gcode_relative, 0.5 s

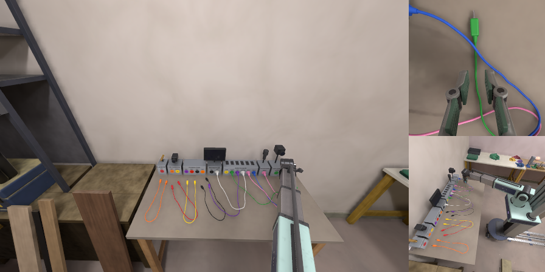R 736 -395 889, 7 -32 -94, -97 -23 0, 24. Base. Camera 45 172 1691, 86 2 -50, 2 -100 0

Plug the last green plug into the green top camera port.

G91 G1 X-0.2 Y0.0 Z-19.4
